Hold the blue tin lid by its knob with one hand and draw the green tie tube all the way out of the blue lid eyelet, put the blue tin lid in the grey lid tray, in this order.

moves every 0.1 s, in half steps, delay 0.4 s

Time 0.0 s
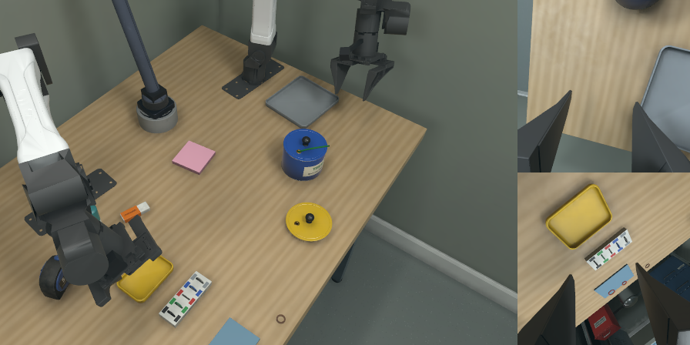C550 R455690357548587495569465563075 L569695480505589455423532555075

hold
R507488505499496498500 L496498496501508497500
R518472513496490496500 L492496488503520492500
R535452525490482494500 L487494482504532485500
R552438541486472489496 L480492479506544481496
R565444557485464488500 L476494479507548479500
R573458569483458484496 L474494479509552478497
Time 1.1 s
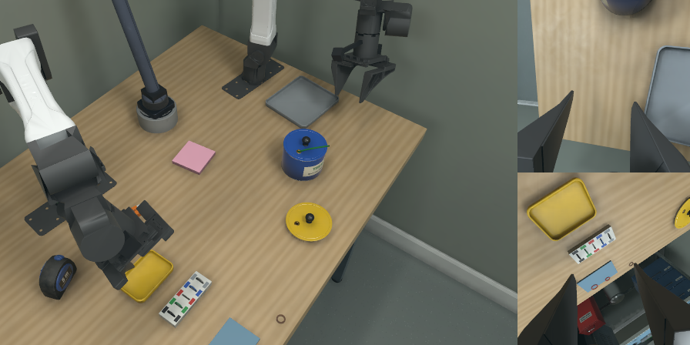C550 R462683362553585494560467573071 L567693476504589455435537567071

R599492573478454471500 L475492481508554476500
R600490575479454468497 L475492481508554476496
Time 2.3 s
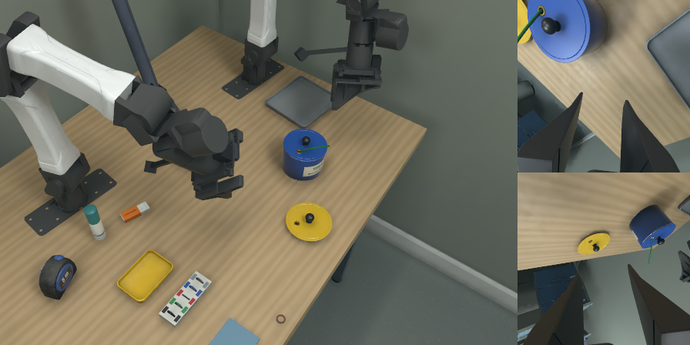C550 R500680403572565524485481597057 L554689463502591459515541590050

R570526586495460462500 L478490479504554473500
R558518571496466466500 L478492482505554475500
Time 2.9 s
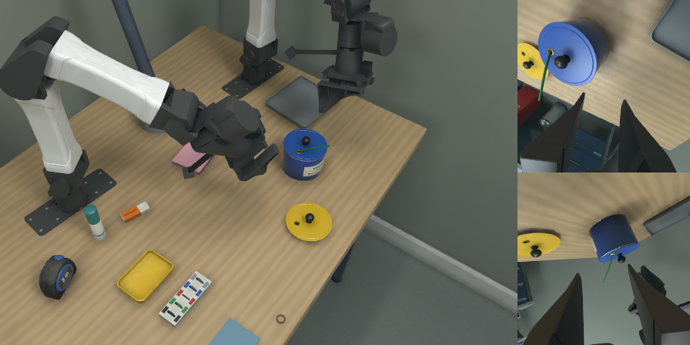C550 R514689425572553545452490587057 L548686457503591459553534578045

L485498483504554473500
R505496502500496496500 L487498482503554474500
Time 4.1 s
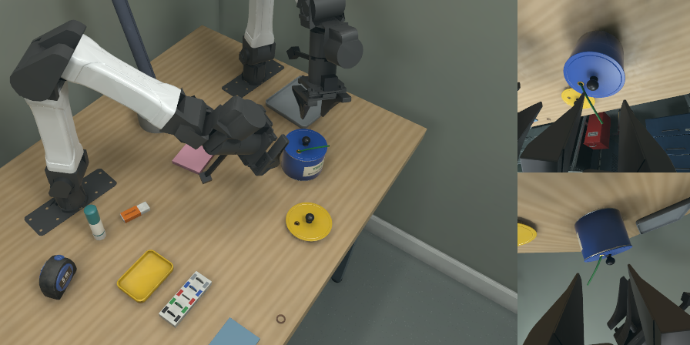C550 R519690430573546550445496583057 L539685448502591458598507520045

L506498495497504495497
L500506491496502497500
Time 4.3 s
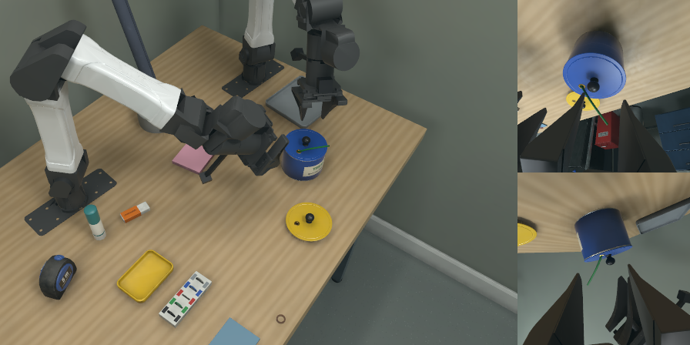C550 R519690430573546550445496583057 L539686447502591458599503512045

L494518483491502500497
L487530475487500502500
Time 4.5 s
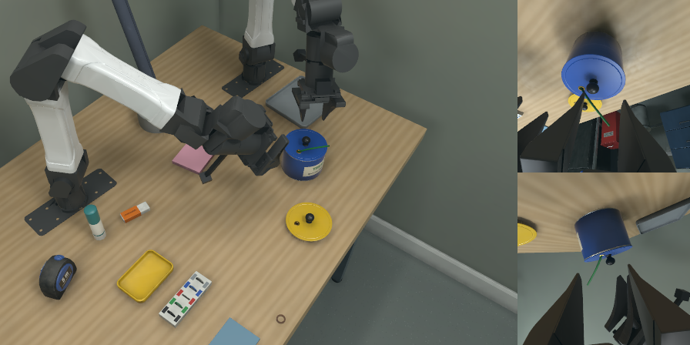C550 R519690430573546550445496583057 L539686447502590457600502509045

L485538465482500505497
L487540457482498505500
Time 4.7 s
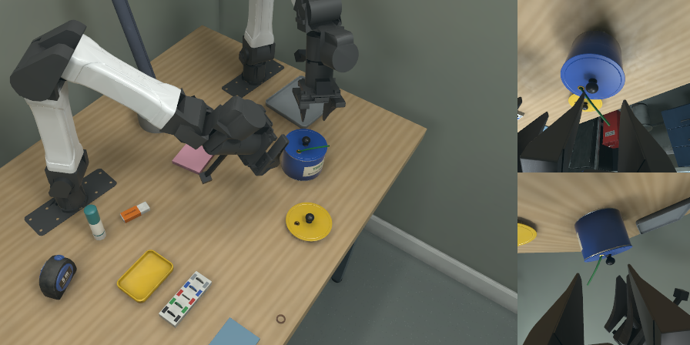C550 R519690430573546550445496583057 L539686447502590457600502509042

L492538453
L497534454
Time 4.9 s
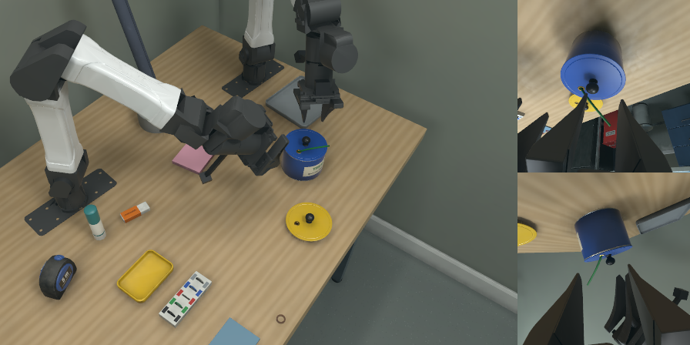C550 R519690430573546550445496583057 L539687447502590457600502508039

L501530462
L503520470
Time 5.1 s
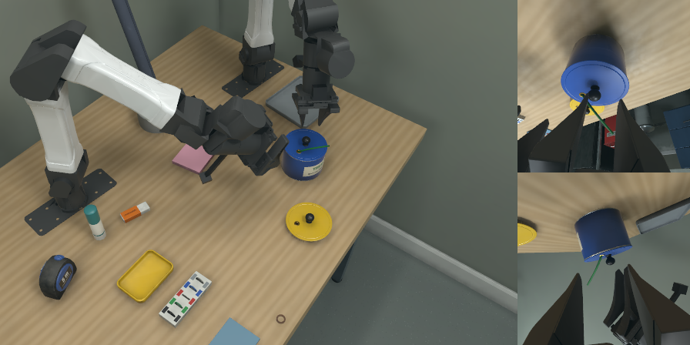C550 R519690430573546550445496583057 L537692446501590456600503508036

hold
hold
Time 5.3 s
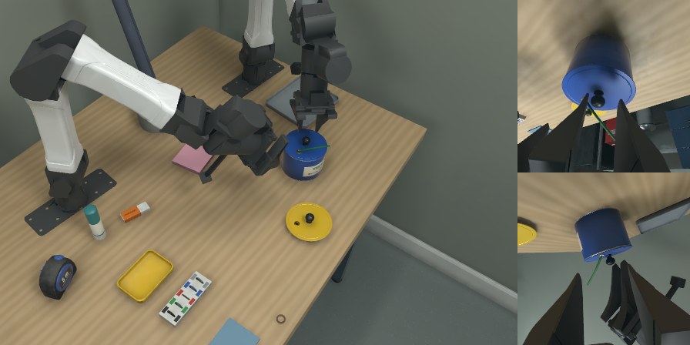C550 R519690430573546550445496583057 L537695444500588453600504508036

L500502491496498502489
hold
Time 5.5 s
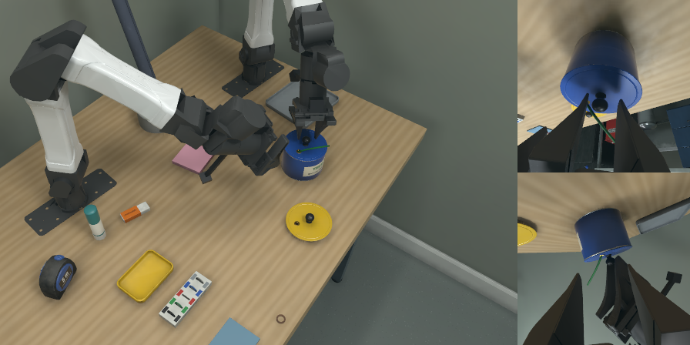C550 R519690430573546550445496583057 L536697442500588453600504508036

hold
hold
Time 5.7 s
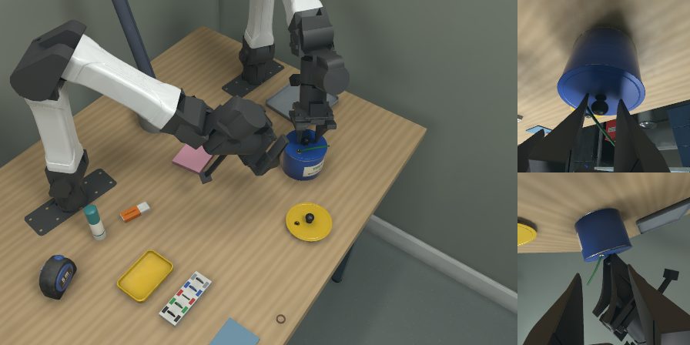C550 R519690430573546550445496583057 L537698441500587452600504508036

L498502496498500501475
hold
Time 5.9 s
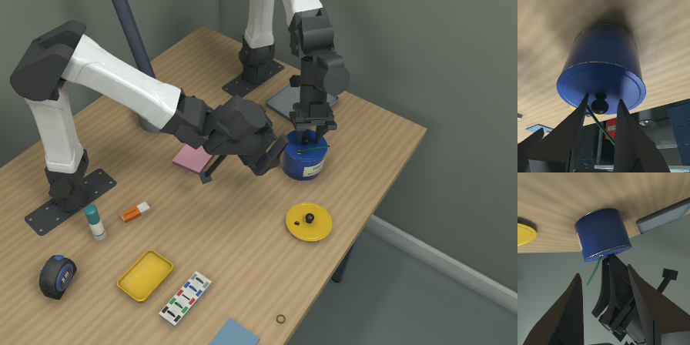C550 R519690430573546550445496583057 L537698440501587451600504508025

L500502496
hold
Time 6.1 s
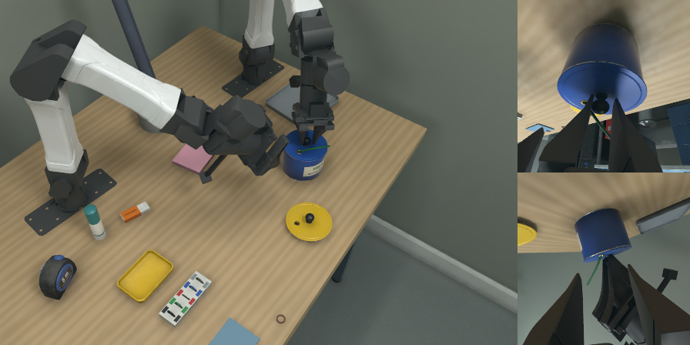C550 R519690430573546550445496583057 L537698440501587451600504508025

hold
L500492496
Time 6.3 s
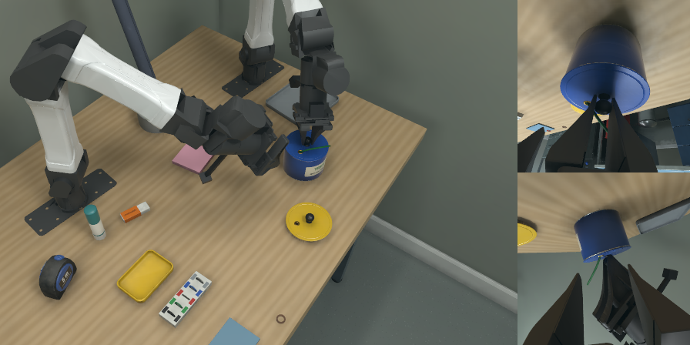C550 R519690430573546550445496583057 L537698440500587451600504508017

L500480496
L502466499496500502500
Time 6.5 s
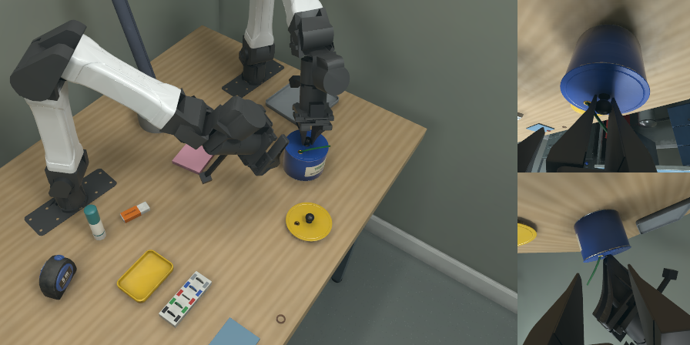C550 R519690430573546550445496583057 L537698440500587451600504508017

L502458508492502506500
L504458521486506516500
L504464530477512525500
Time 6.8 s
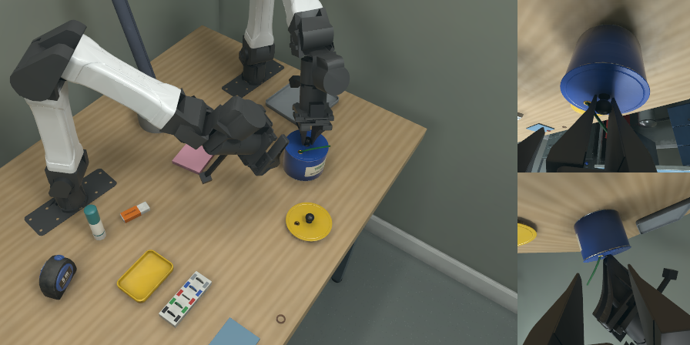C550 R519690430573546550445496583057 L537698440500587450600504508017

L505472533470518533500
L500480536463524539500
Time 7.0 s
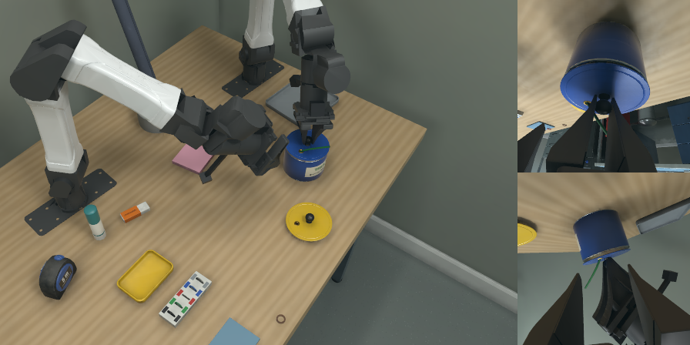C550 R519690430573546550445496583057 L537695439501586449600504508017

L497482530460526540500
L494482523456528542500
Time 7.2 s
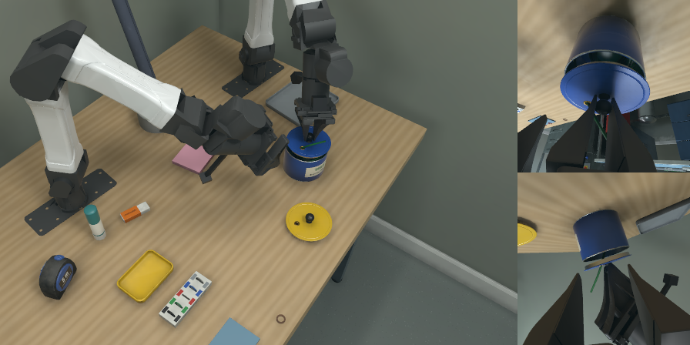C550 R519690430573546550445496583057 L539692440499584446599507509017

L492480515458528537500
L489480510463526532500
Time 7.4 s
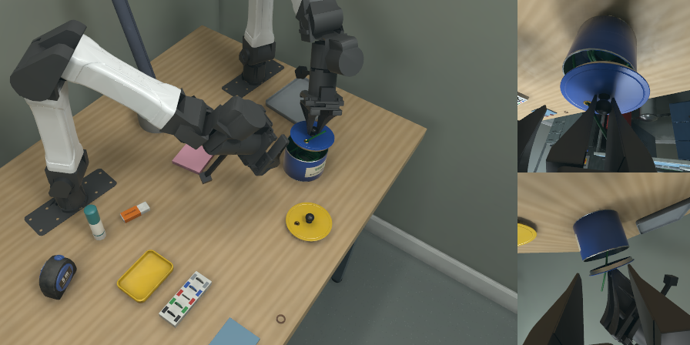C550 R519690430573546550445496583057 L541690443495582443599512508017

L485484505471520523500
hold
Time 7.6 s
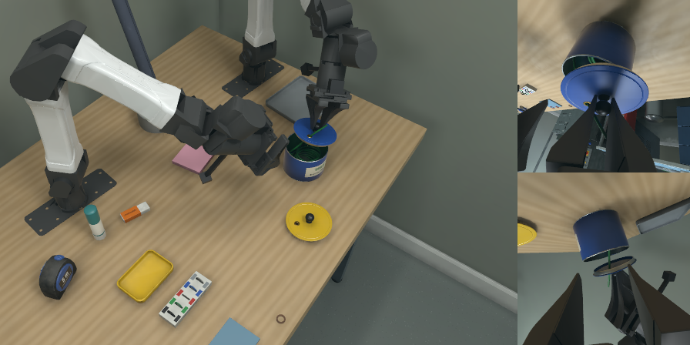C550 R519690430573546550445496583057 L542690447486577437598521505017

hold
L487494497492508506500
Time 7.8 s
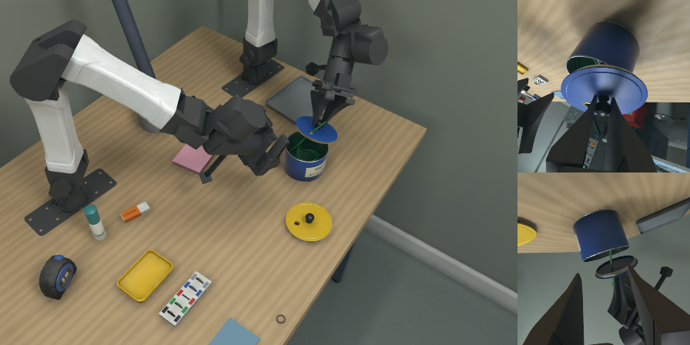C550 R519690430573546550445496583057 L544689449475567430595531497017

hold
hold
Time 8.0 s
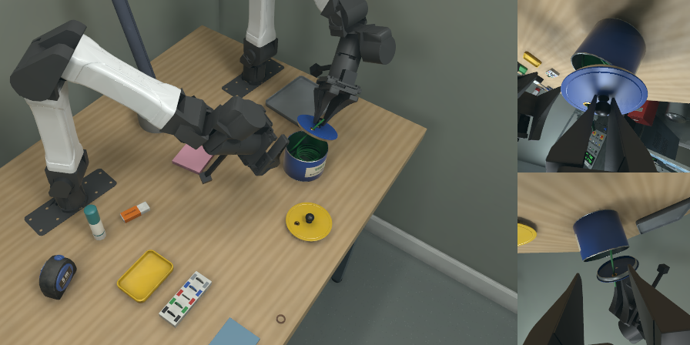C550 R519690430573546550445496583057 L544689449469562427593536491017

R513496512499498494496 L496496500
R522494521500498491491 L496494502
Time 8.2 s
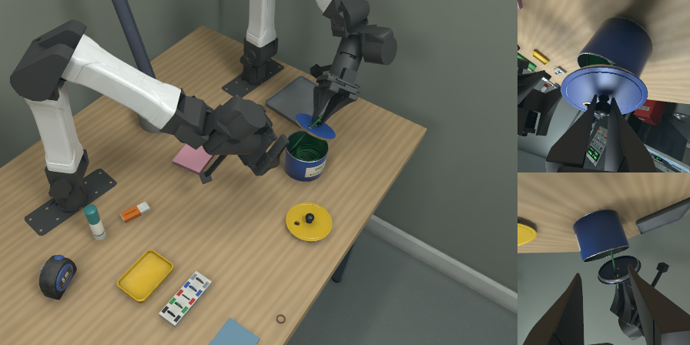C550 R519690430573546550445496583057 L543688449467559427592537489017

R533494530500498487500 L496492504
R543490537500500482494 L496490506
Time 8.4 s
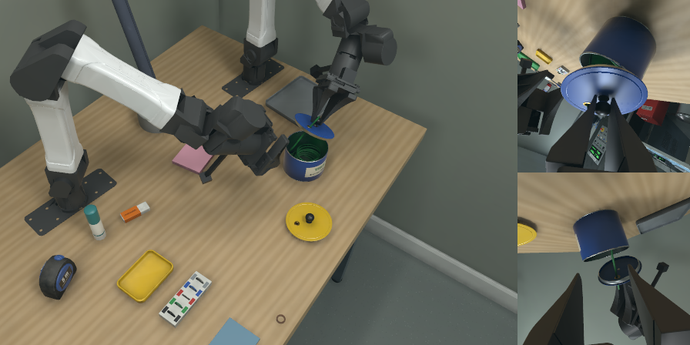C550 R519690430573546550445496583057 L542688449466558426592538488017

R552486541501502479500 L496488506
R559482542502504477495
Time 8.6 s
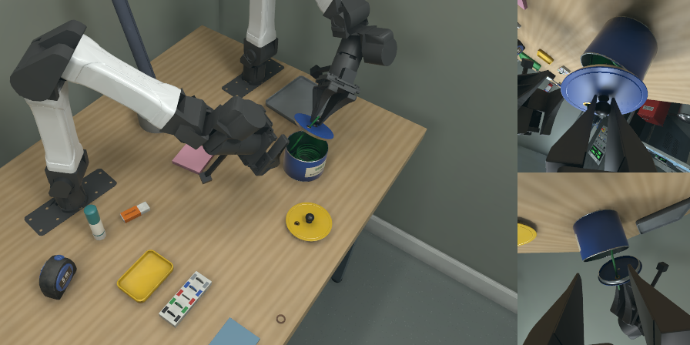C550 R519690430573546551444496583055 L542688449465558426592538487017

R564484542501506475500
R565486541502506477500
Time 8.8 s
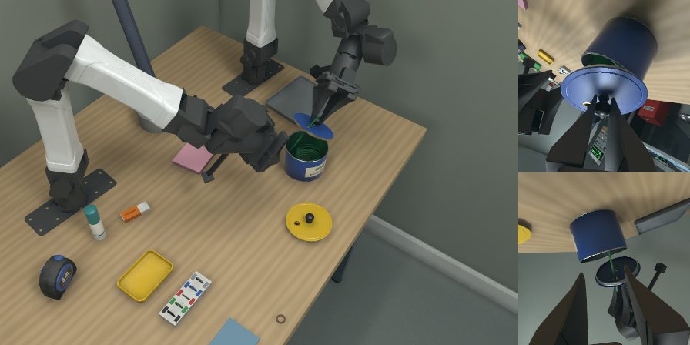C550 R520690433573545552443498582042 L542688450465558426591538487017

R564492539502506481500
R560494535502506486496
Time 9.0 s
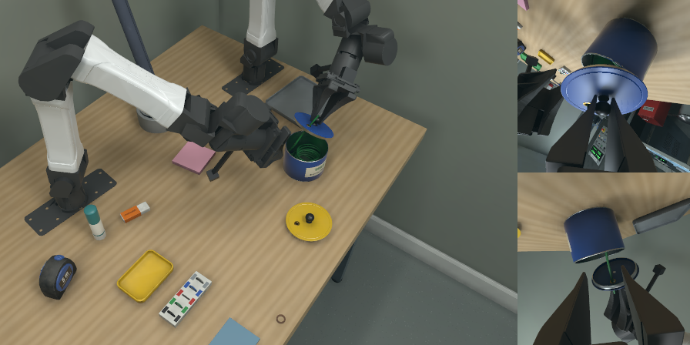C550 R522691436573544553442499581042 L543687450465558426591538487017

R555498529
R547504523
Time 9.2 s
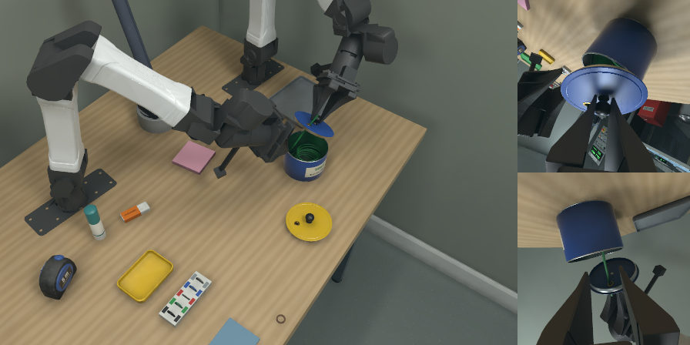C550 R526690439575540553442502581037 L543687450465558427591538487017

R538506517
R529504512
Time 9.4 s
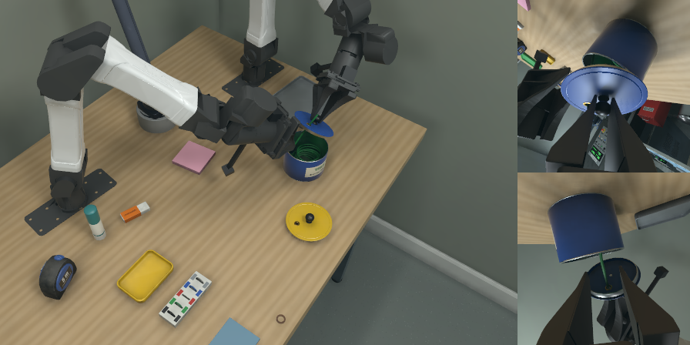C550 R531691444577537552442504581033 L542687450465558427591539487017

R520500508
hold
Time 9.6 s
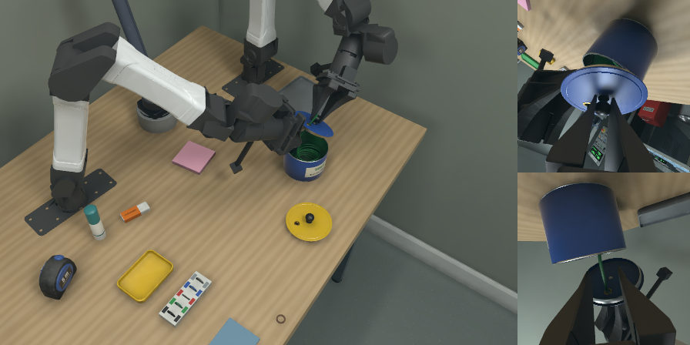C550 R534691446578535552443506582033 L542687450465558427591539487017

R510496502
R509494500503502496467
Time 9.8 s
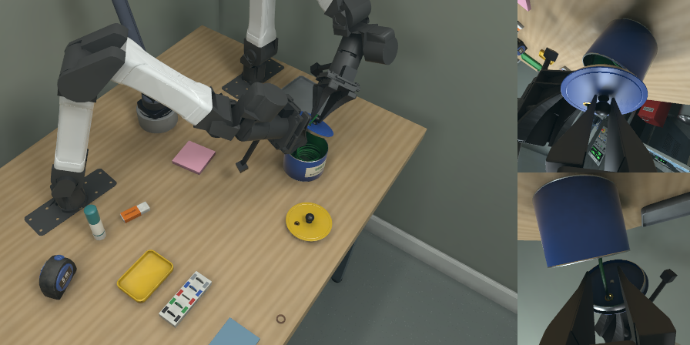C550 R536692447578535552443506582033 L542687450465558427591539487017

hold
R507494501
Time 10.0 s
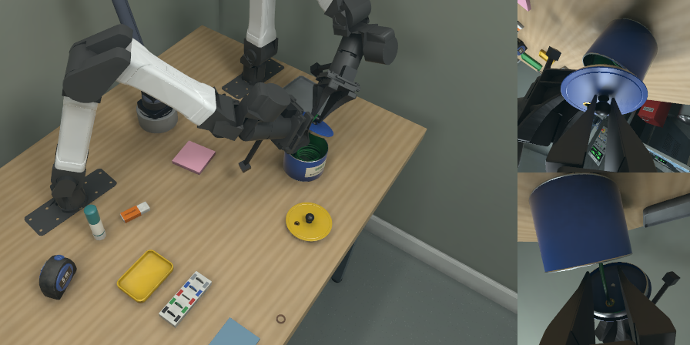C550 R538693448578535551443506582033 L543687450465558427591538487017

hold
hold
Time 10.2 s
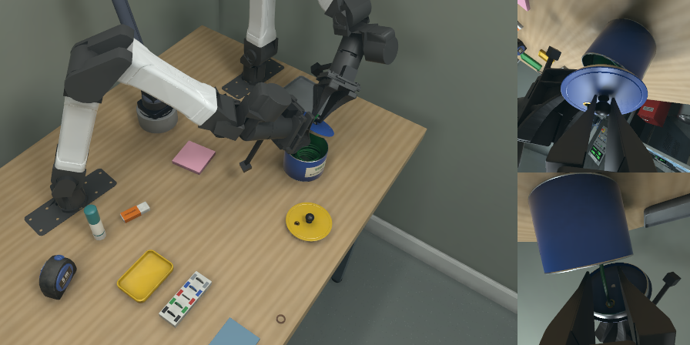C550 R538693448578535551443506582033 L543687450465558427591538487017

hold
R505492497 L496492500
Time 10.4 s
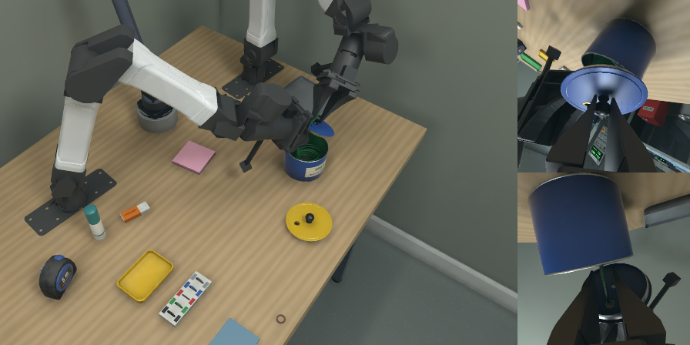C550 R538693448578535551443506582012 L543687450465558427592538487017

R502490495 L496490502498502501500
R498490492 L498488505500502500500
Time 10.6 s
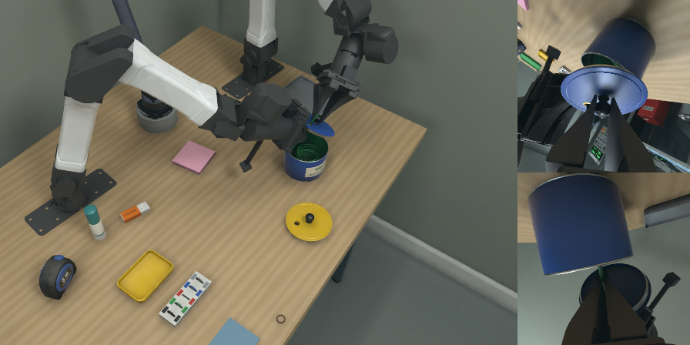C550 R538693448578535551443506582002 L543687450465558427592538487017

R493490490 L502484508501502497500
R489488488 L509480513504500496500
R489486488 L516476519507500492500
R487486488 L522474525511498490500
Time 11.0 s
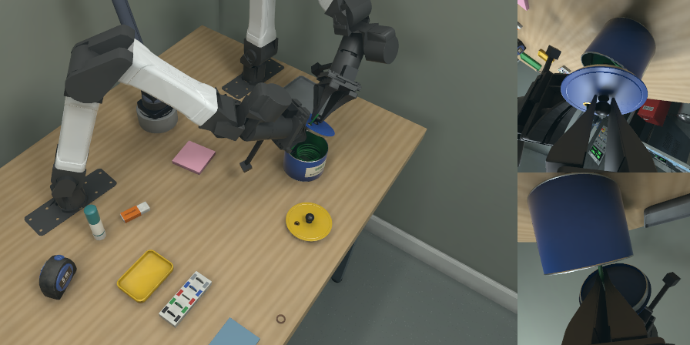C550 R538693448579535551444506582002 L543687450465558426592538487017

R489488492 L523476529514498488500
R490490494 L519480529513498491500
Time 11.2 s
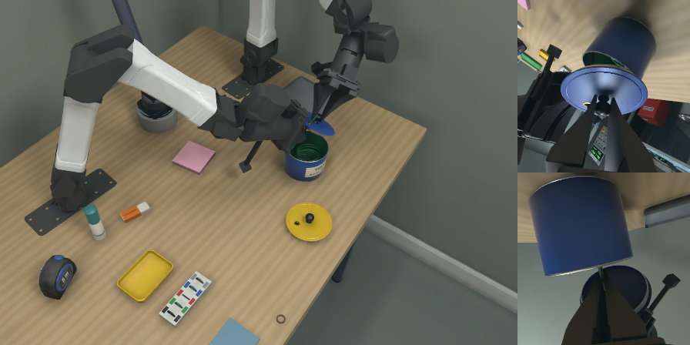C550 R538693447579535551444506583002 L543686451465558427592538487017

R492490497 L513486527513498494500
hold
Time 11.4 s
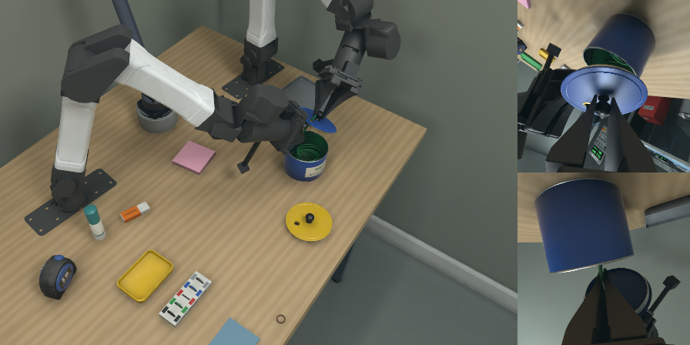C550 R537693446579535550445506583002 L544684451466559427592537487017

L501500515508500498500
hold
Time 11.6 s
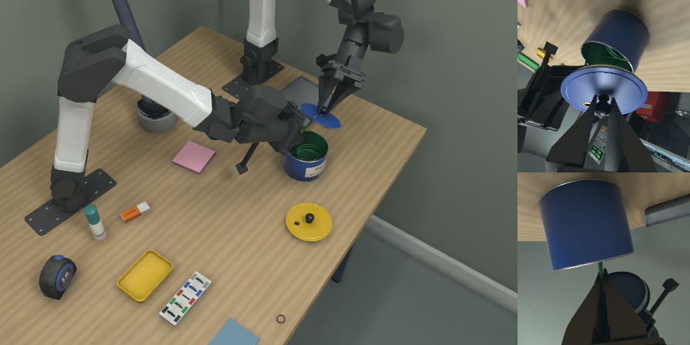C550 R536692445579535550445506583002 L547681452470562427594533489017

hold
L498508523506500495500
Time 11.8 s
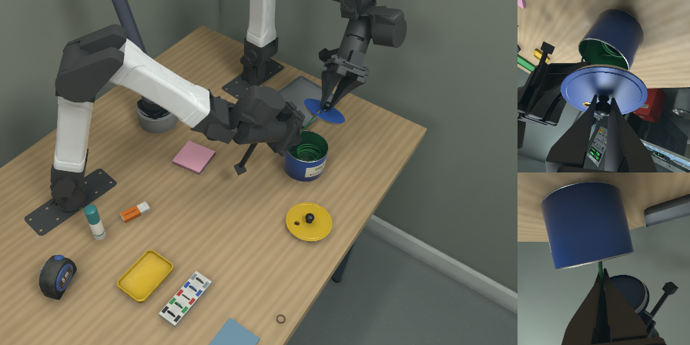C550 R535692444579535550445505583002 L548679454471564429594532490017

L495512543509498491500
L489520571513496487500
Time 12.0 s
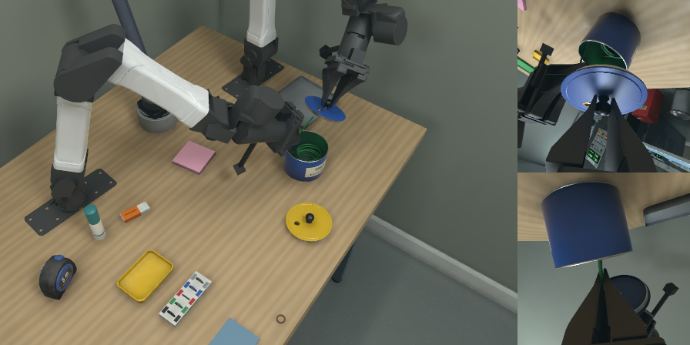C550 R535692444579534550445505583002 L548679455471565430594532491017

R500492500501498497513 L482526594519494484500
L478532612523492479500
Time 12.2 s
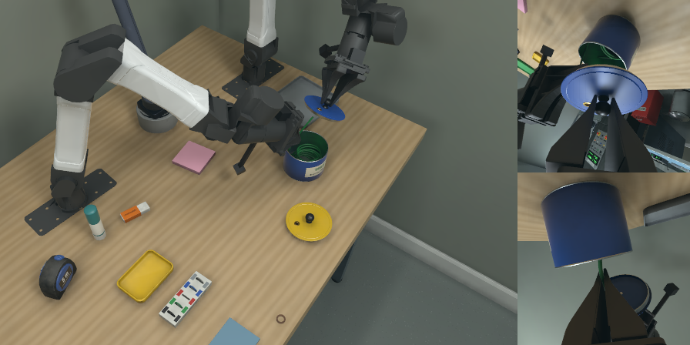C550 R535692444579534550445505583002 L548679455471565430594532491017

R500492500501498497530 L473538625526492476500
L473546632529492474500
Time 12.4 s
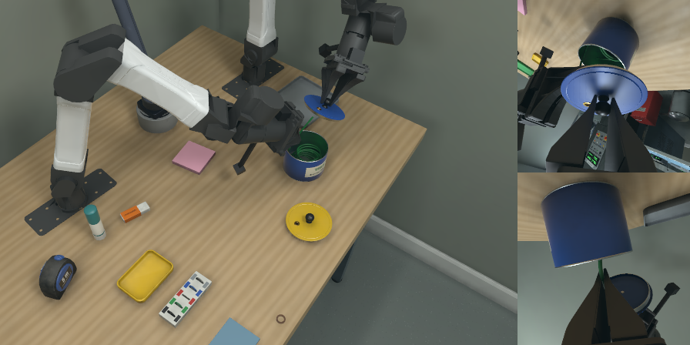C550 R535692444579534550445505583002 L548680457472566430595531492017

R498492501499500498500 L471554633531492473500
R487484493495502507500 L474568623532494475500
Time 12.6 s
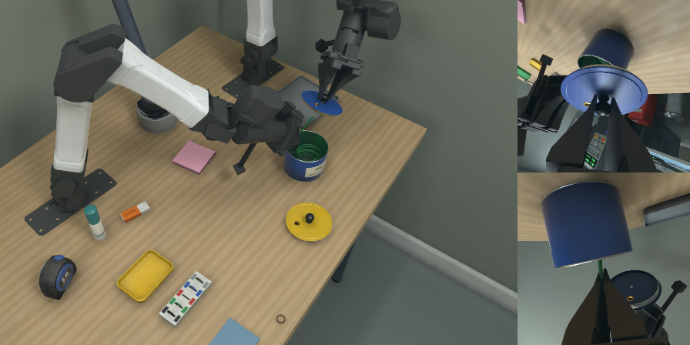C550 R535692444579534550445505583014 L547681464477570432596527496017

R474476484489504519504 L478580607529496477500
R461472471484508530500 L486590583524498481500
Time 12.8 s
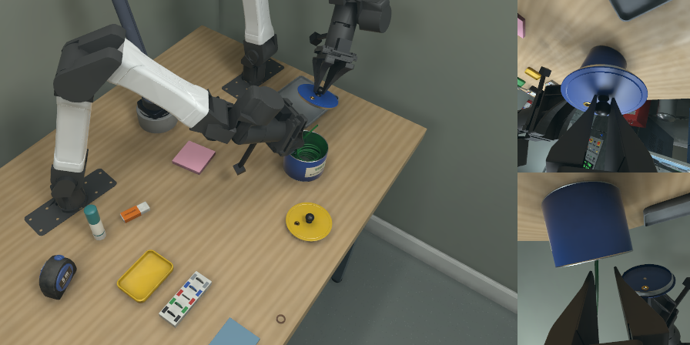C550 R535692444579534551445505583035 L545684473483574435598522500017

R447476462479510542500 L497590560519500484500
R435488455475510553500 L507578537512500485500
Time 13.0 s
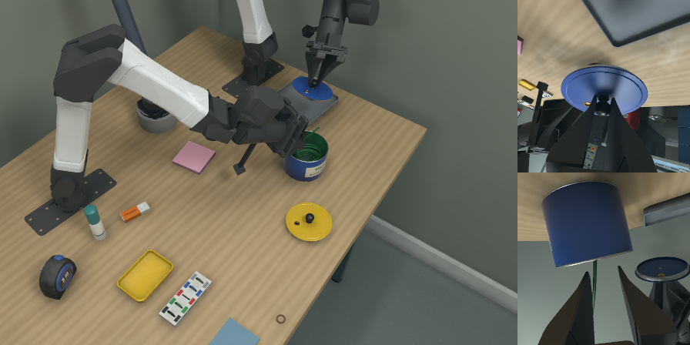C550 R535691444579534551445505583035 L542687482490579439599516504017

R426496450473512558504 L515560521508502485500
R417500446472512564500 L518538509
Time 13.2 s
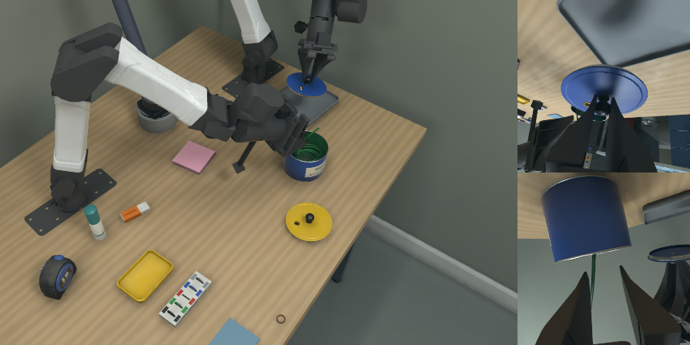C550 R534687444579536550445505583039 L540693490494583445599512508017

R409502447472512564500
R406502447472512564500
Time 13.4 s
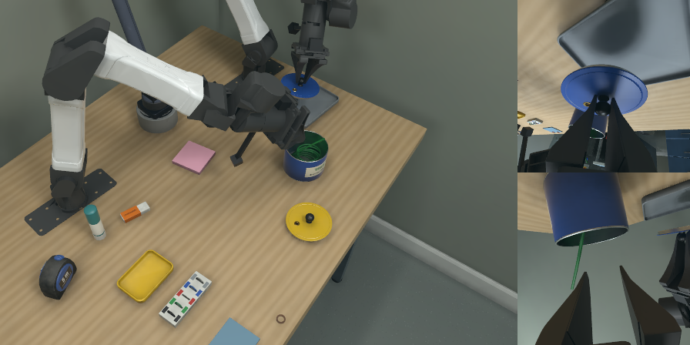C550 R533683443579539548446506584039 L538699494495585448599511509017

R407504448472512564500
R413506452474510560500
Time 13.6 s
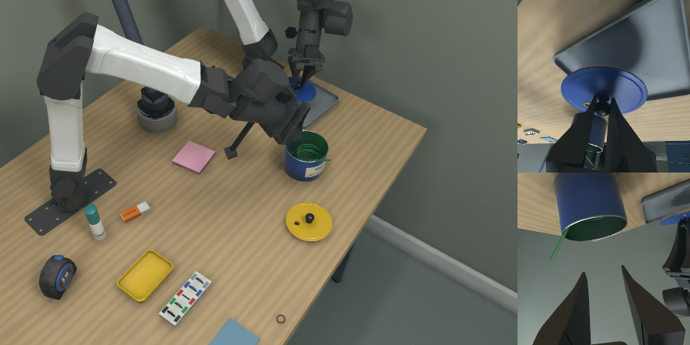C550 R531680440576548544448504585043 L537704496497587451599509509017

R421506459477508552503 L507500501500500496500
R432512467482506540500
